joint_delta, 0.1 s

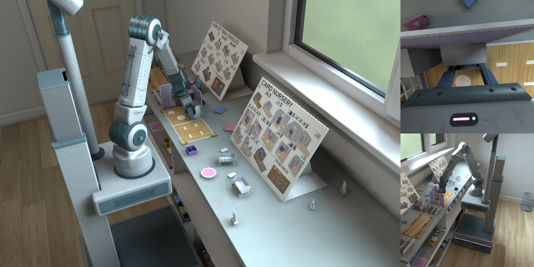R joints -30 20 13 129 -33 24 72, 393 252 740, 23 1 -97, -1 -100 -1, 55. Torso joints 341. Base. Camera -110 -1229 1710, 29 77 -57, 92 -38 -5

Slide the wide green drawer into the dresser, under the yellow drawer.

R477498478506472487535496 B500500500
